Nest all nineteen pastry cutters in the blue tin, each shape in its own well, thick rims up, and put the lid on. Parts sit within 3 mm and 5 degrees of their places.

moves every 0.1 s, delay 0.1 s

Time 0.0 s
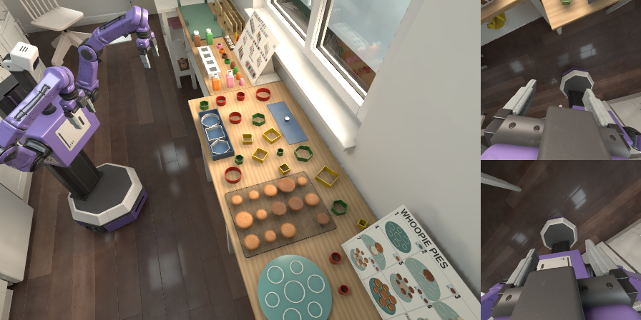C553 R329706467500600500476500403094e278687411 L387695560500600500477500403094e314681564

hold
R500498500 L500498500
R500494500e500494500 L500494500e500494500
R500488500e500488500 L500488500e500487500
R500481500e500480499 L500481500e499479500
R499474500e500475500 L499473500e501476500
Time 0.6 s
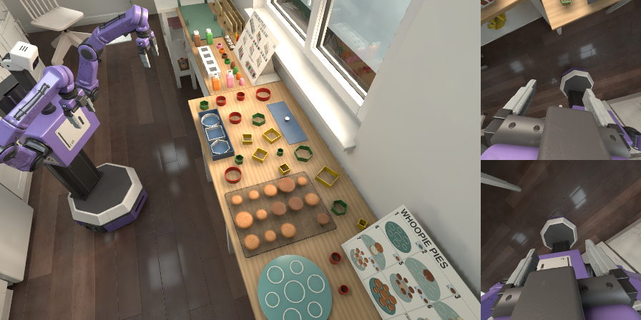C553 R330704467500600500476500403094e278684411 L387692560500600500477500403094e314678564

R499468500e497470503 L500467500e505476500
R500467500e497469503 L500466500e505475500
R500467500e497469502 L500468500e504474500
R500470500e500471500 L500471500e501471500
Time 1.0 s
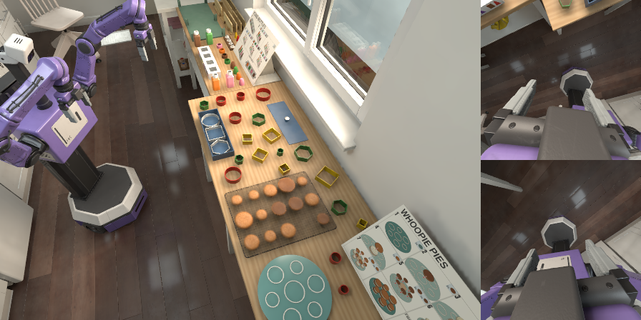C553 R329694467500600500476500403094e277674412 L387682560500600500477500403094e316670564

R500469500e499471500 L500470500e501472500
R500470500e500471500 L500470500e500471500
R500470500e500471500 L500470500e500471500
R500470500e499470500 L500469500e501471500
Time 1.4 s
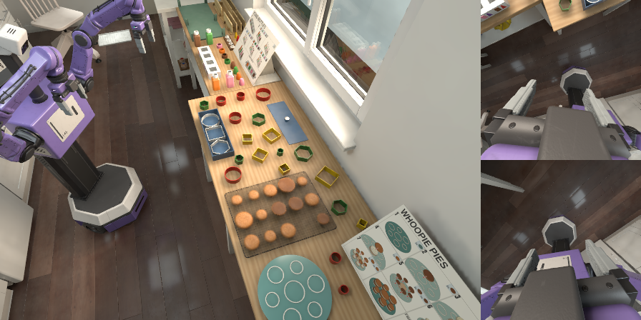C553 R329684467500600500476501403094e277664412 L387672560500600500477500403094e316660564

R500470500e500471500 L500470500e500471500
R500469499e499470500 L500469500e501471500
R500470500e500471500 L500470500e500471500
R500471500e500471500 L500470500e499471500
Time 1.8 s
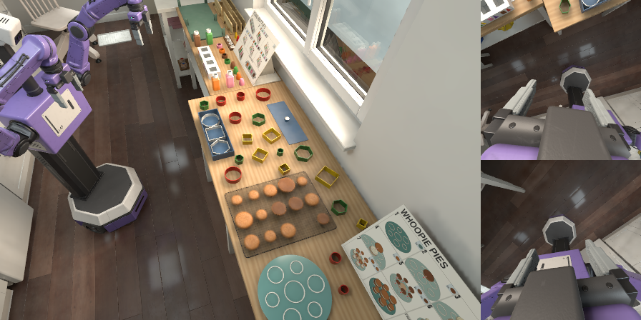C553 R329674467500600500476501403094e277654412 L387662560500600500477500403094e316650564

R500471500e501472500 L500471500e499471500
R500471500e500471500 L500471500e499471500
R500472500e501472499 L500472500e498470500
R500476500e503474497 L500476500e495469500
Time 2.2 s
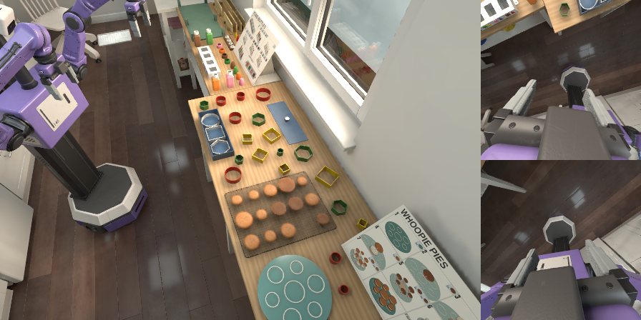C553 R329664467500600500476500403094e277644412 L387652560500600500477500403094e316640564

R500482500e503480496 L499482500e495474500
Le496484500
hold
hold
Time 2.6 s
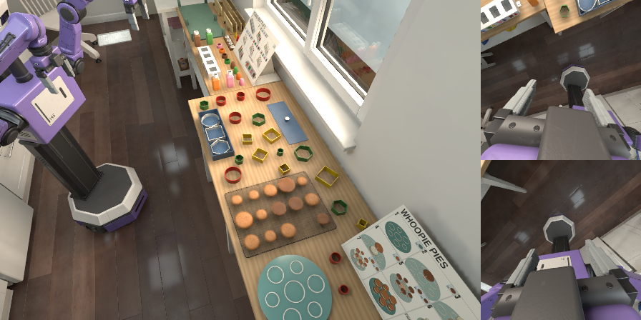C553 R329659467500600500476500403094e278639411 L387647560500600500477500403094e314633564

R500499500
L500499500
hold
hold
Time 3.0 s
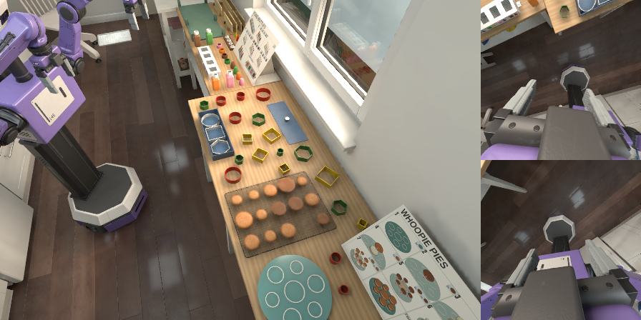C553 R329658467500600500476500403094e278639411 L387647560500600500477500403094e314634564

B501500499
B505500495
B512500489
B520500481
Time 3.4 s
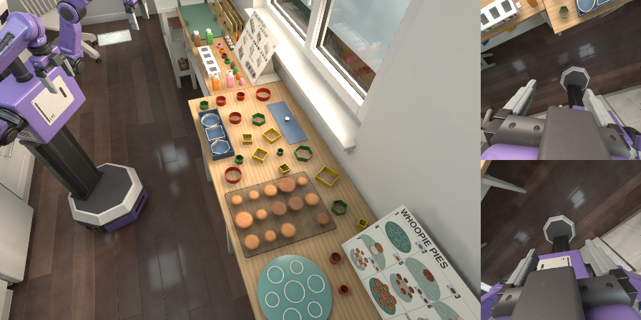C553 R330658466500600500475500403094e279639410 L389646558501600500475500403094e317634563

B528499473
L504501497 B535499465
R502500497 B542498459
B548498455
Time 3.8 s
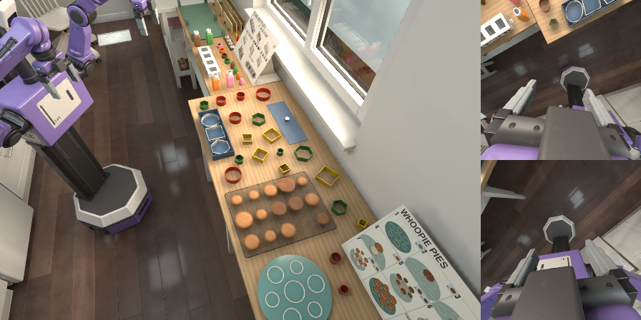C553 R339658456500600500467500406094e283639404 L406647541500600500467500406094e334634553

B555497448
B560497444
B565496438
L501501497 B569496435
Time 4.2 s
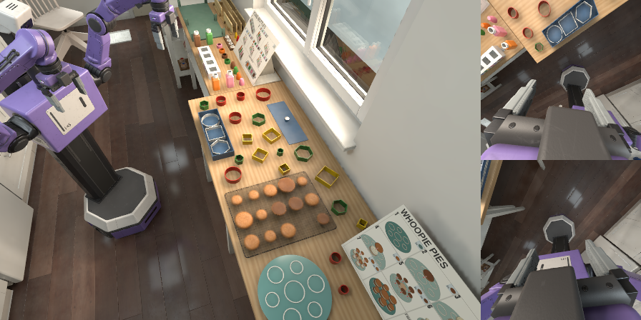C553 R352658435500600500453500412094e288639393 L431647510500600500453500412094e362634532

B573495431
B576495429
B577495427
L500499498 B579495426
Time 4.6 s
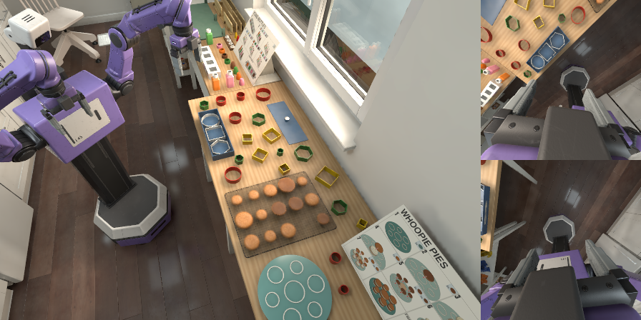C553 R364658407500600500436500423094e293639378 L456647464500600500436500423094e393634500

B579494425
B579494424
B578494426
B577495429
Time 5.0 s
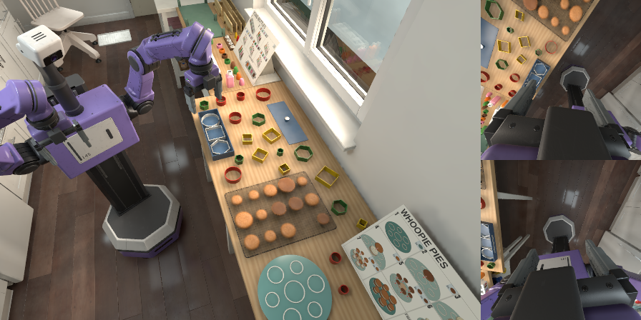C553 R370658374500600500421500438094e294639362 L472647411500600500422500438094e418634460

B574495431
B570495434
B567496437
B562496443
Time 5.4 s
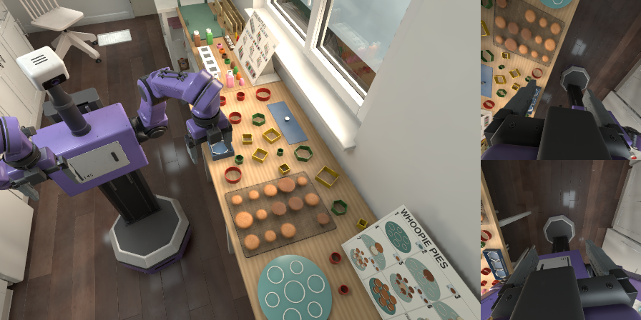C553 R369658345500600500411500454094e293639347 L477647362500600500411500454094e432634420

B557497447
B551497451
L499499503 B545498459
B538498464
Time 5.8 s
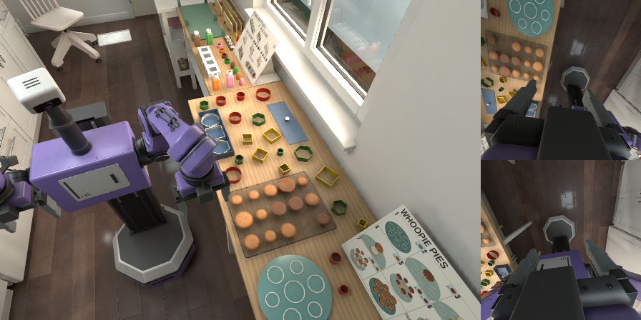C553 R365658323500600500406500467094e290639336 L474647325500600500406500467094e438634388

B530498472
B523499478
B516499487
R501499503 L500499504 B508499493
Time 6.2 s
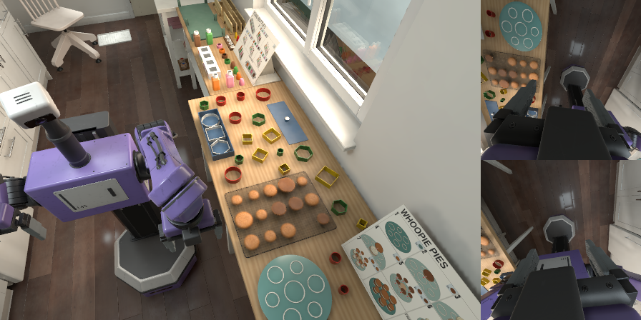C553 R362658313500600500404500473094e288639330 L471647308500600500404500473094e440634374

L501499503 B504499500
B506499508
B513499518
B520500530
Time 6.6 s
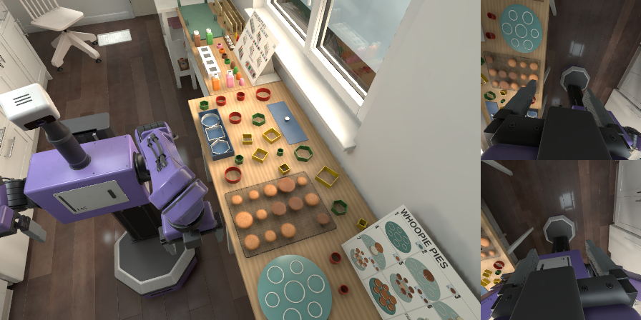C553 R364658312500600500404500471094e290639327 L473646308500600499404500471094e441634372

L502502496 B527500542
Re500498503 L503502498 B534501552
R503501500 B539502562
R502500501 L502500502 B544503572
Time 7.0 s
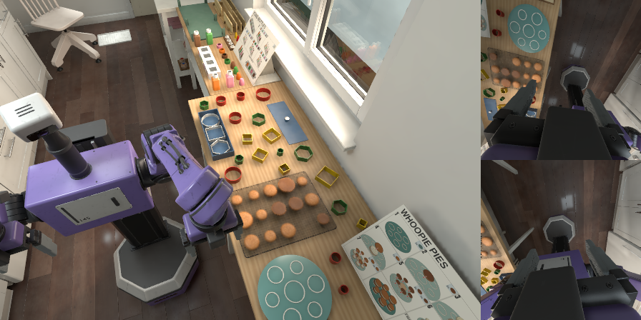C553 R379658300500600500408500461094e303639308 L487647309500600500408500460094e448634370

B549503578
R502500500 B553504583
L502501499 B557505588
B560506592
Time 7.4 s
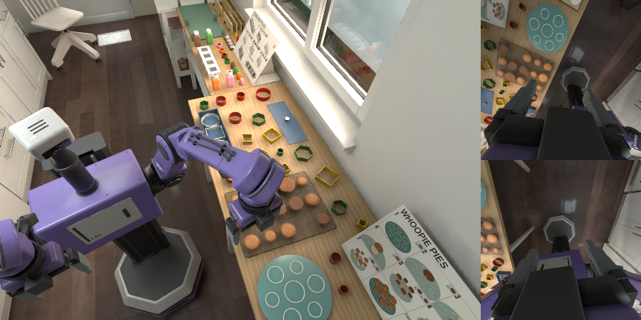C553 R407658287500600500418500442094e331638280 L511647319500600500418500442094e459633371

B562506592
B562506593
B563507593
B563507592
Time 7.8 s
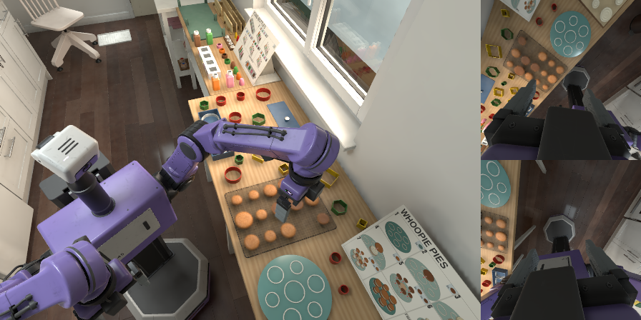C553 R443658280500600500435500424094e372638254 L536647337500600500435500424094e473633374

B562507589
B560506584
B557506580
B554505574
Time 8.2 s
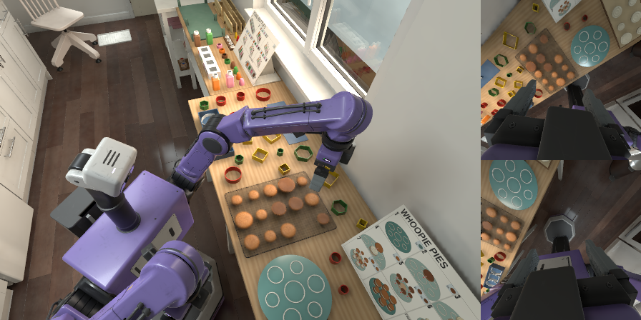C553 R480658282500600500456500410094e416638239 L556647360500600500456500410094e485633380

B550505568
B545504560
B539503554
L499499500 B534503545
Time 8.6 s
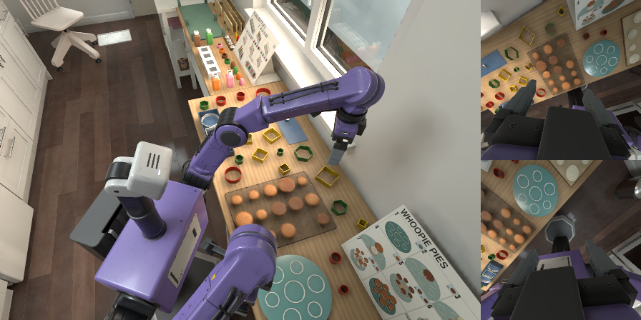C553 R506658289500600500473500404094e452638235 L567647379500600500473500404094e494633386

L498499499 B528503538
R498499499 B521502528
B514502517
R497499498e502502497 L498499498 B508502508
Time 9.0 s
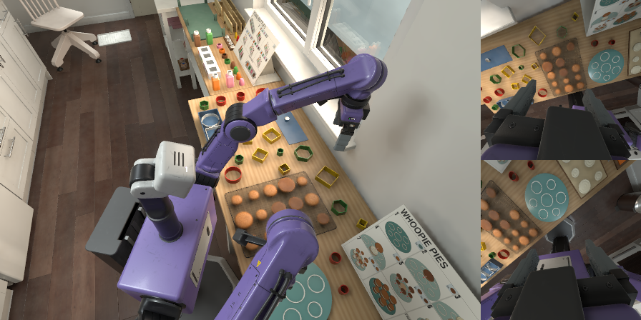C553 R519658294500600500481500402094e469638235 L572647389500600500482500402094e498634390

hold
hold
hold
hold
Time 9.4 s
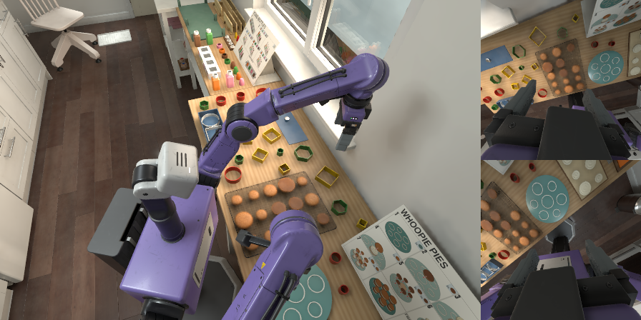C553 R519658293500600500481500402094e471639235 L572647388500600500482500402094e499633390

L500500501
hold
hold
hold
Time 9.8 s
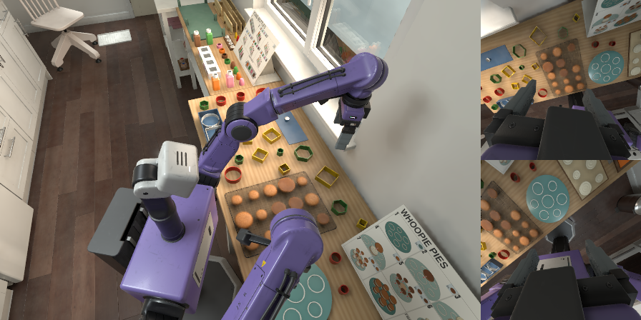C553 R519658294500600500482500402094e471639235 L572647389500600500482500402094e498633390

hold
hold
B500500500
R501500500
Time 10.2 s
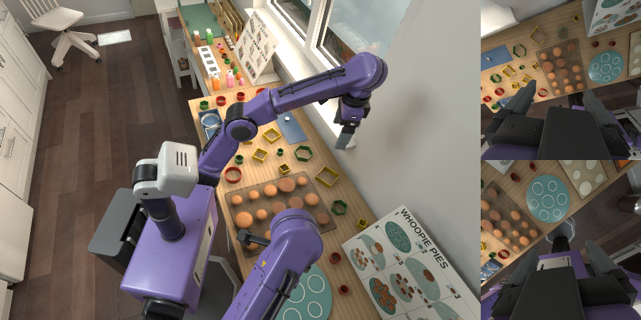C553 R519658294500600500482500402094e471639235 L572647389500600500482500402094e498633390

R504501499499501498500
R511504498499503496500
R519507498497505493500
R528509497497507490500
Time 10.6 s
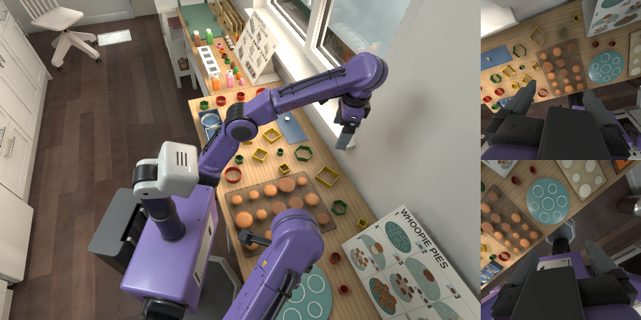C553 R522659294504600499479500402094e472639235 L571647389500600500482500402094e499633390

R537511496496508486500
R546513496496510482500
R554513496496511479500
R560513498497512475500e513506503
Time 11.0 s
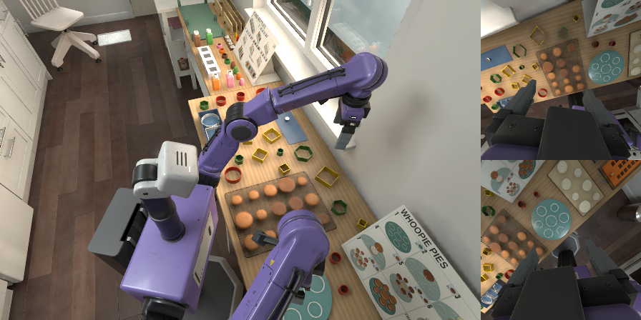C553 R536663292520598493469499405094e476641235 L571647389500600500482500402094e498633390

R566511501499512472500e514506503
R570509506501511469500e515508503
R573506511504510467500e518510503
R573504518508507465500e519512503
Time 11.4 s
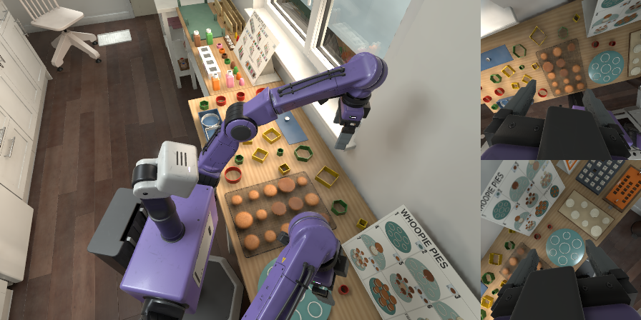C553 R558667293549586488458511410094e481643237 L571647389500600500482500402094e498633390

R571501527512504464500e520514503
R567499537516499464500e520515503
R560497548520494465500e521517503
R551495558523489467500e521518503
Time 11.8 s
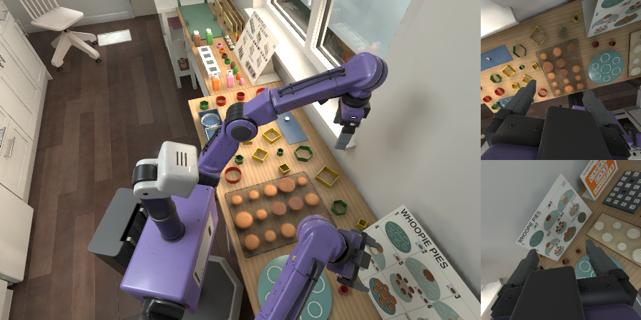C553 R581667303578562497466540415094e488648239 L572647389500600500482500402094e498633390

R541494566525483469500e522519504
R529492572526478472500e521519504
R518491576525472474500e520519506
R506491577522467477500e519519507
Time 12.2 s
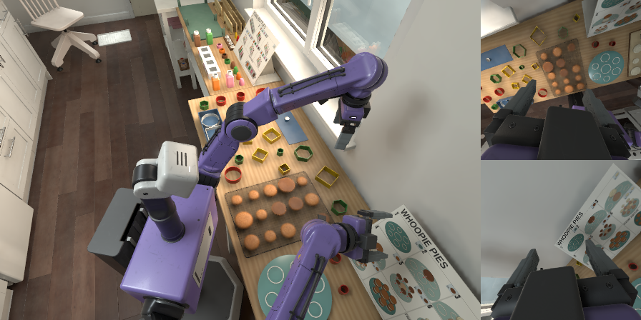C553 R593665325591530528500568427094e495653241 L572647389500600500482500402094e498633390

R496494576516463479500e519519509
R486502572509461482500e518518511
R479514566500460486500e517518512
R474531557490460489500e516517513
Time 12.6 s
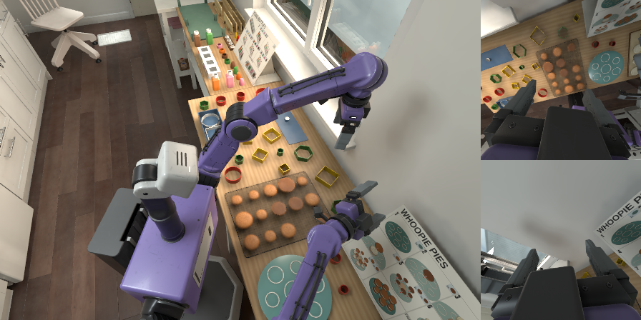C553 R591664349575506566542572446094e500659245 L572647389500600500482500402094e498633390

R473548546482463493500e515516514
R476566531474467496500e514516514
R480579517468473500500e513515514
R487586501463479502500e511514514
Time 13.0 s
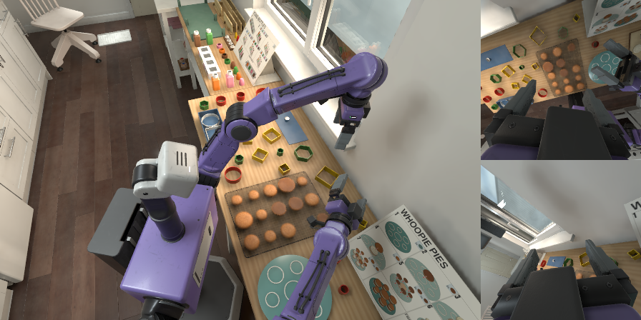C553 R583682362545521587567556452094e505664249 L571647389500600500482500402094e498633390

R495588486461486504500e510512514
R502585474460492505500e508511513
R508577464461497504500e507510512
R512568458463501503500e506508512
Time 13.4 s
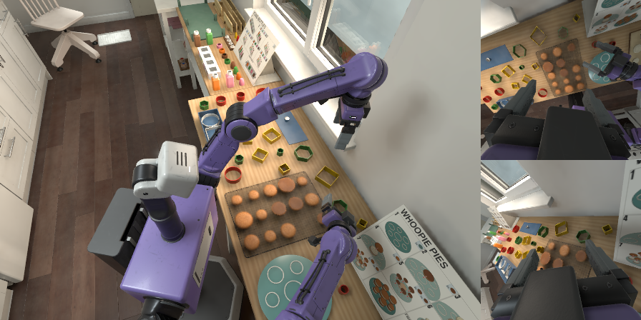C553 R582710356532559574572536440094e508668253 L572647389500600500482500402094e498633390

R515556456466504501500e505507511
R516545457470506500500e504506510
R516535460475507499500e504505509
R514525466479507498500e503504507
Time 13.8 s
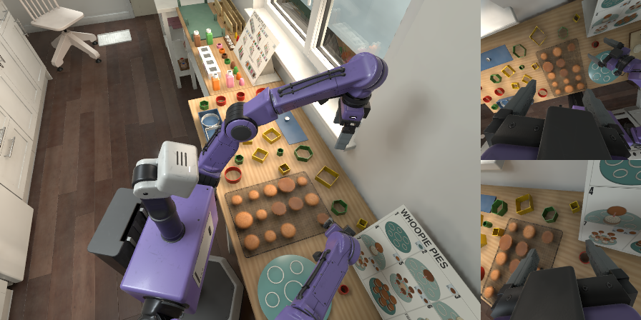C553 R587727342535581547568513428094e510671256 L572647389500600500482500402094e498633390

R511517473484505498500e502503506
R507510482489504499500e501502504
R504505489
R501502496
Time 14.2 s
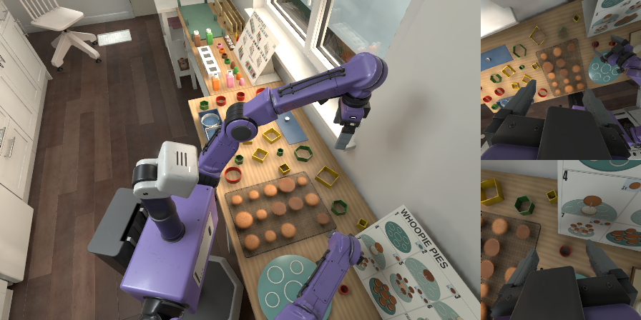C553 R590732334538587533564501423094e510671258 L572647389500600500482500402094e498633390

hold
hold
hold
R500504491498500502460 L506511497499501498460
R500509480495500504460 L514525494499503496460
